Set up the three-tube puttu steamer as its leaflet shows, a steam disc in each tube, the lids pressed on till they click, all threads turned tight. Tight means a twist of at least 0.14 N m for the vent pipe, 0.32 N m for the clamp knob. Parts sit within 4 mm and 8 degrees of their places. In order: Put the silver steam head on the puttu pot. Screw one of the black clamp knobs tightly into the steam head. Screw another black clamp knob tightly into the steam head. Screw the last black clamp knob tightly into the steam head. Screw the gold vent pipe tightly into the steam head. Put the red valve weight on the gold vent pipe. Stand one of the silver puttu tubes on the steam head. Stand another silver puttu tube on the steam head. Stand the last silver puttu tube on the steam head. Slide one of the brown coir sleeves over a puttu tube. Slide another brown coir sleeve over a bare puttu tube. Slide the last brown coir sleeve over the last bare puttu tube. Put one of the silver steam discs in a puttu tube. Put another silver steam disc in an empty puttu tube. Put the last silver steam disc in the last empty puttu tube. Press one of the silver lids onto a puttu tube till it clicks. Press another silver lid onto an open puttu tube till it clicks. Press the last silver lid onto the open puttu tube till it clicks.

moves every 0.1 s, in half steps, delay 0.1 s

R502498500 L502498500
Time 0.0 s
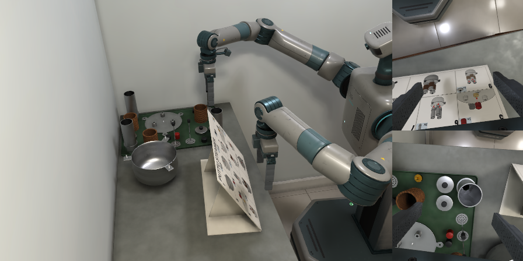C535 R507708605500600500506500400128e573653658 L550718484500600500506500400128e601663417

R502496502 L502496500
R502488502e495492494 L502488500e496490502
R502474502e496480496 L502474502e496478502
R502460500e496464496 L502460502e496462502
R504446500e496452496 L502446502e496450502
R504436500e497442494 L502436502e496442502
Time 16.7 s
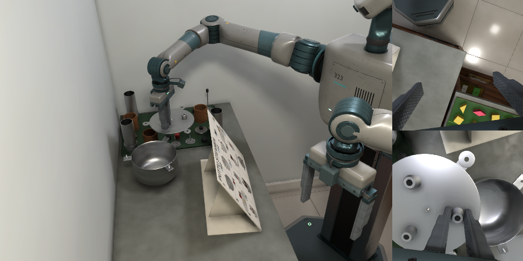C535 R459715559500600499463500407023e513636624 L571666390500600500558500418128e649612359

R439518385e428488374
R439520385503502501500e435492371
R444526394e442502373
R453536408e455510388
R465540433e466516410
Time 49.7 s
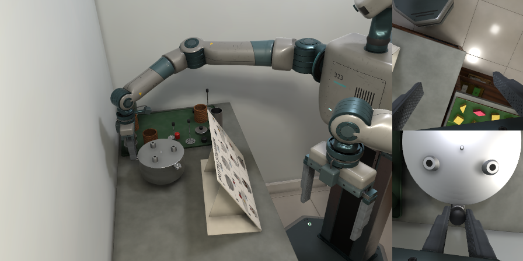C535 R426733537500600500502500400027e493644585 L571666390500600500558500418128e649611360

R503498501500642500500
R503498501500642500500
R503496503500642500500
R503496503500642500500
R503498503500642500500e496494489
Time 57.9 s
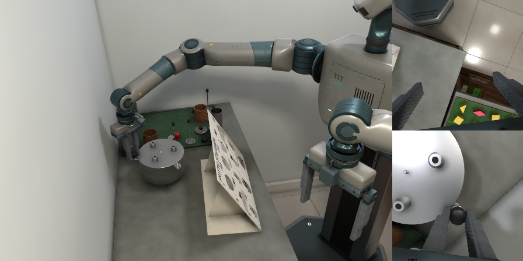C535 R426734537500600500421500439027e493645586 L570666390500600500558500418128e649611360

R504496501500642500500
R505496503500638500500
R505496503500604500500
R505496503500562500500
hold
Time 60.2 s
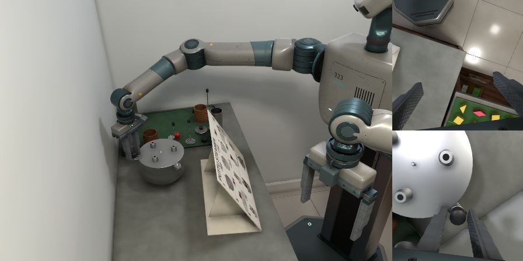C535 R426734537500600500440500420037e494645586 L571666390500600500558500418128e649611360

R502496499500358500500
R504498501501372502463
R502498499501444502500
R503498501500528500500e500496492
R503498501500596500500
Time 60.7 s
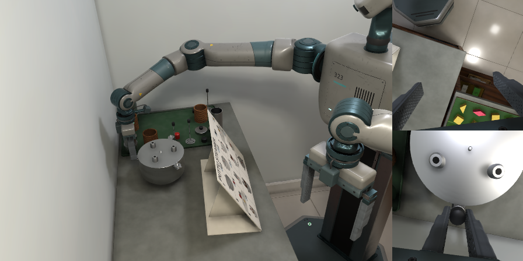C535 R426734537500600500521500402027e494646586 L571666390500600500558500418128e649611360

R503498501500628500500
R503498501500638500500
R503498501500640500500
R503498501500642500500
R503498503500642500500
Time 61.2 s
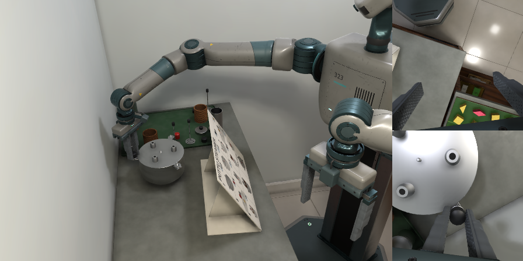C535 R426734537500600500440500420027e494645586 L571666390500600500558500418128e649611360

R503498503500642500500e500494492
R505498503500642500500
R505498503500642500500
R504498501500634500500
R504498501500600500500
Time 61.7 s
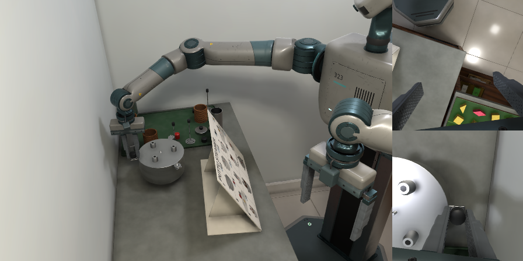C535 R426734537500600500400500503027e493644585 L571666390500600500558500418128e649611360

hold
hold
hold
hold
hold
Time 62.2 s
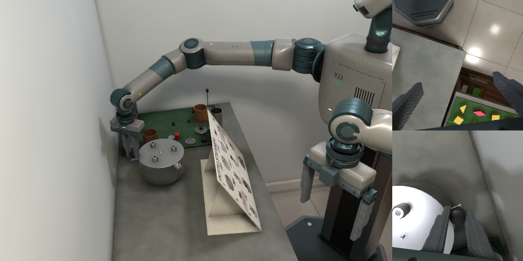C535 R426734537500600500407500537027e493644585 L571666390500600500558500418128e649611360

R504496501
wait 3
R504498501500456500510
R504498501500414500500
R504498501500378500500
R504496499500364500500
R502496499500360500500
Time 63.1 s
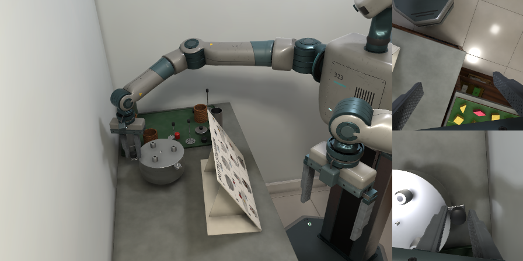C535 R426734537500600500400500504037e494645585 L571666390500600500558500418128e649611360

R502496499500358500500
R502498499500358500500e496504489
R504498499500358500500
R504496499500358500500
R504496499500358500500
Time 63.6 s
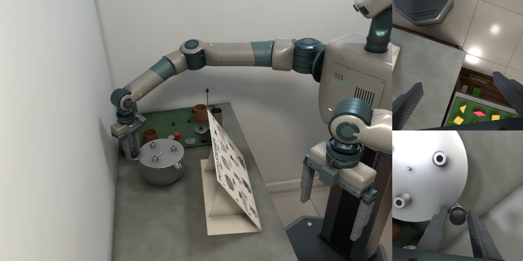C535 R426734537500600500440500420037e494645586 L571666390500600500558500418128e649611360

R503498501500358500500
R502498499500372500463
R503498501501444502500
R502498499501526502500
R502498499500594500500e499494490
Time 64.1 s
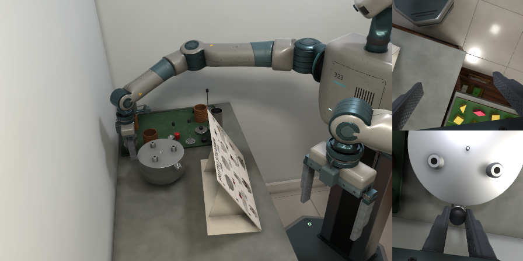C535 R426734537500600500522500402027e494647586 L571666390500600500558500418128e649611360

R502498499500628500500
R502498499500638500500
R503498501500642500500
R503498501500642500500
R503498501500642500500
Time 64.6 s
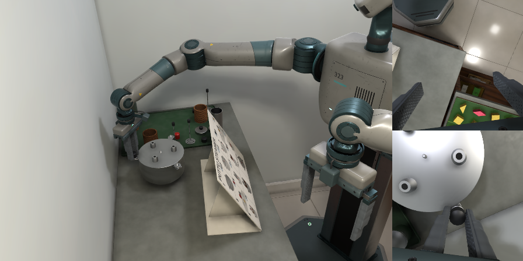C535 R426734537500600500449500414027e494646586 L571666390500600500558500418128e649611360

R505498503500642500500
R505498503500642500500e497494490
R505498503500642500500
R505498503500636500500
R507498502500600500500
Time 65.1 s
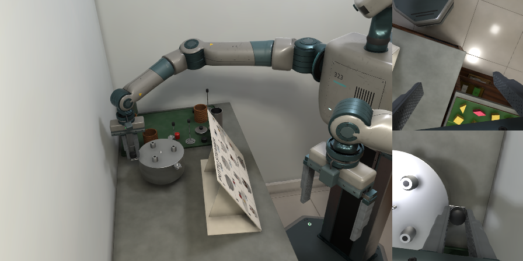C535 R426734537500600500400500493027e493645585 L571667390500600500558500418128e650611360

hold
R506498500
hold
R506498500500502500500
hold
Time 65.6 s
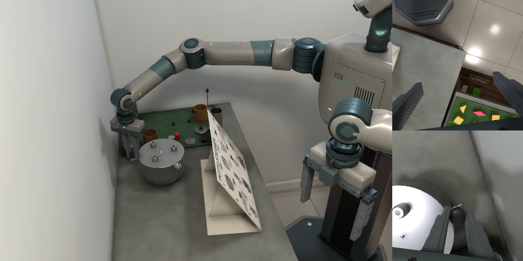C535 R426734537500600500407500537027e493644585 L570666390500600500558500418128e649611360

hold
hold
R504496499500500500500
hold
hold
hold
R504496499500500500500
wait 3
R504496501500460500510
R504498501500420500500
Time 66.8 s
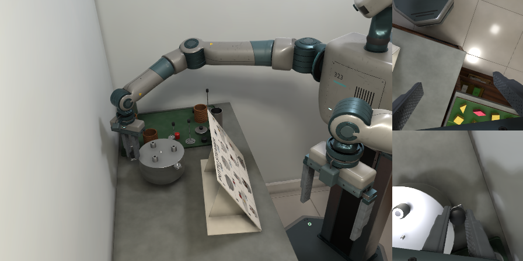C535 R426734537500600500407500538027e493644585 L571666390500600500558500418128e649611360

R504498501500384500500
R504498501500368500500
R502498499500362500500
R502498499500360500500
R502498499500358500500
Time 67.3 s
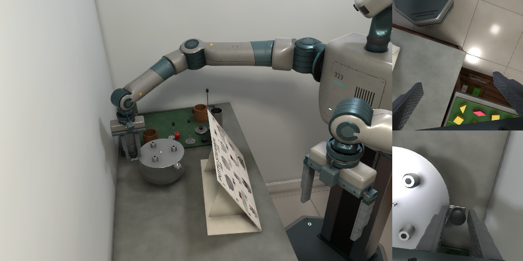C535 R426734537500600500405500470037e494645586 L571666390500600500558500418128e650611360

R502496499500358500500e496500487
R502496499500358500500
R502496499501358502500
R504496499501358502500
R504498501501364502463
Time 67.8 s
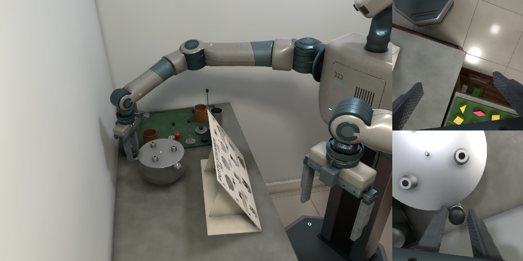C535 R426734537500600499470499404037e494646586 L571666390500600500558500418128e649611360

R504498501500428500500
R504498499500512500500
R504498499500584500500
R504498501500622500500
R503498501500636500500e496494487
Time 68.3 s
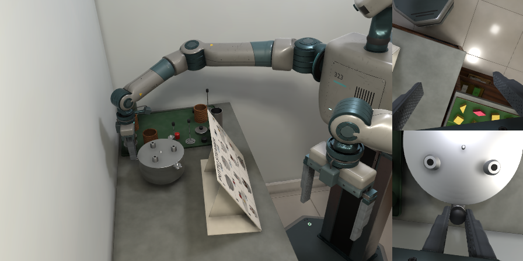C535 R426734537499600500505500400026e494646586 L571666390500600500558500418128e649611360

R503498501499642498500
R503498501499642498500
R504498501499642498500
R504498501499642498500
R504498501498642501500
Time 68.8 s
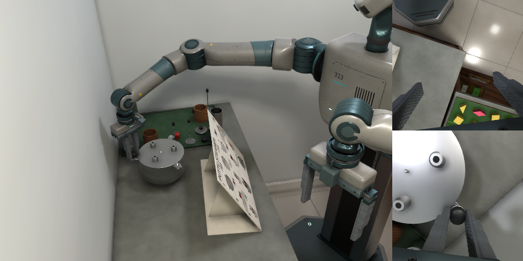C535 R426734537499600500422500437026e494645585 L571666390500600500558500418128e649611360

R504498501498642501500
R504498501498640501500
R504498501498608501500
R504498501498566501500
hold
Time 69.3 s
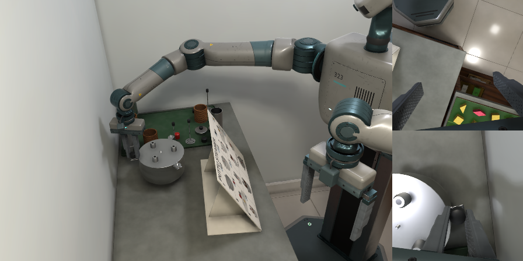C535 R426734537500600501403500525026e493645585 L571666390500600500558500418128e649611360

hold
hold
hold
R504498501498456501510e498500494
R504498501498414501500
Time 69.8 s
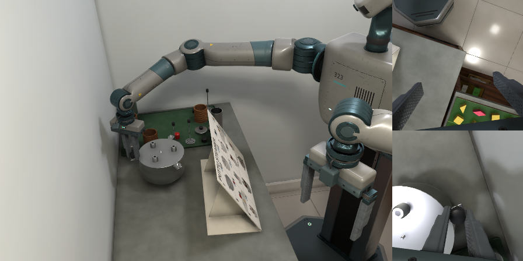C535 R426734537500600500407500537026e493645585 L571666390500600500558500418128e650611360

R503496501498378501500
R502496499500364500500
R502498499501360502500
R502498499501358502500
R502498499501358502500e498504492
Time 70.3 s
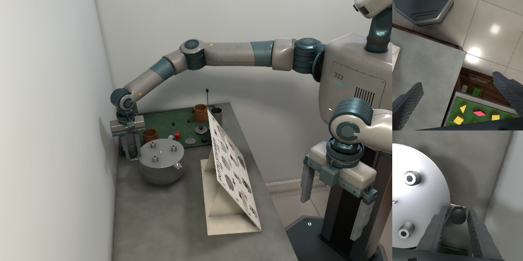C535 R426734537500600500403500476036e494646586 L571666390500600500558500418128e649611360

R502496499500358500500
R502496499500358500500
R502496499500358500500
R502498499500358500500
R504498501501372502463
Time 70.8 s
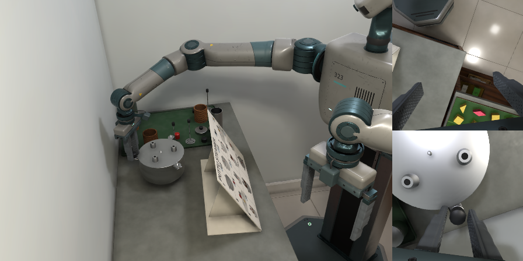C535 R426734537500600499474499403036e494646586 L571666390500600500558500418128e649611360

R504498499501444502500e497496490
R504498499500526500500
R504498501500594500500
R504498501500628500500
R503498501500638500500
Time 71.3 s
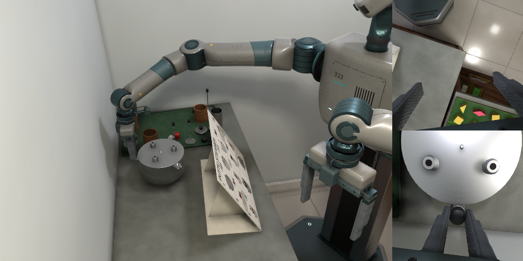C535 R426734537500600499502499400026e494646586 L571666390500600500558500418128e649610360

R503498501500642500500
R503498501500642500500
R504498501499642498500
R504498501499642498500
R504498501499642498500e499496490
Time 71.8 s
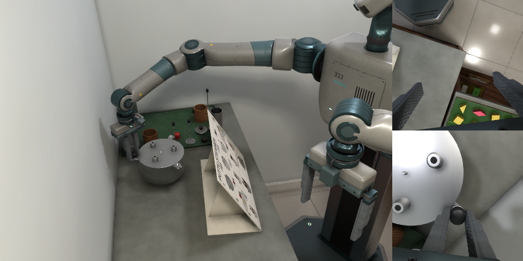C535 R426734537499600500420499440026e494646586 L571666390500600500558500418128e649610359

R504498501499642498500
R504498501499636498500
R504498501499600498500
hold
hold
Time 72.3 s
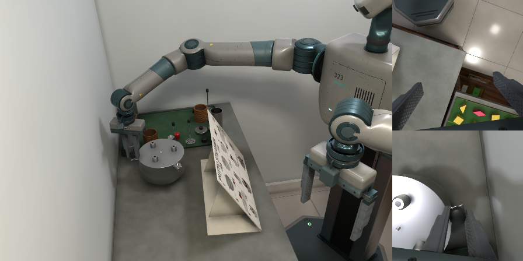C535 R426734537499600500404499527026e493645585 L571666390500600500558500418128e650611360

hold
hold
R505498503499502498500
hold
hold
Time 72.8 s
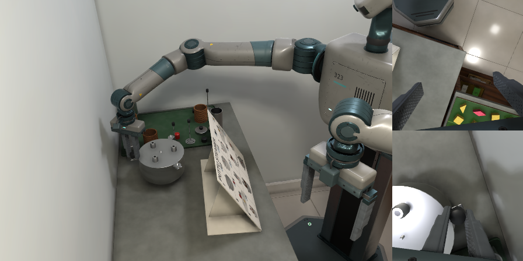C535 R426734537499600500407499536026e494645585 L571666390500600500558500418128e649611360

hold
R504498501499456498510
R504498501499414498500
R504496501499378498500
R502496499500364500500e496502489
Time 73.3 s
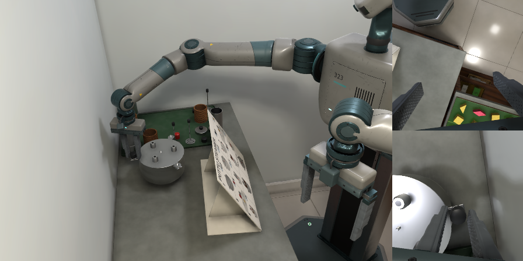C535 R426734537500600500401500512036e494645586 L571666390500600500558500418128e649611360

R502496499500360500500
R502498499500358500500
R502498499500358500500
R504498499500358500500
R502496499501358502500
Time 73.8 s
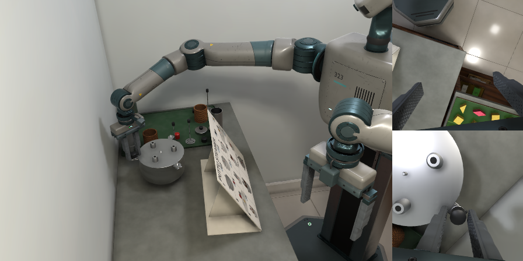C535 R426734537500600500432500426036e494646586 L571666390500600500558500418128e649611360

R502496499501358502500
R502496499501358502500
R504498499500372500463
R504498499500444500500e496502489
R503498501500528500500
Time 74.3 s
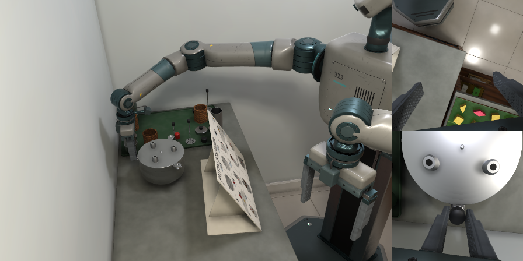C535 R426734537500600499518499402027e494647586 L571666390500600500558500418128e649611360

R503498501500596500500
R503498501500628500500
R503498501500638500500
R503498501500640500500e496494487
R503498501500642500500
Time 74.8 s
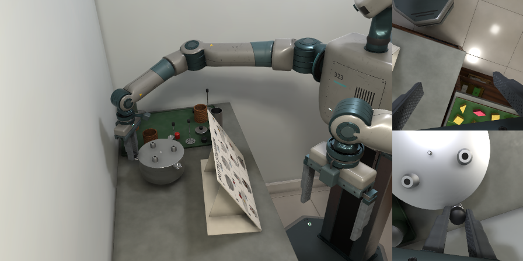C535 R426734537499600500457499410026e494646586 L571666390500600500558500418128e649611360

R502498499500488500500
hold
hold
hold
hold
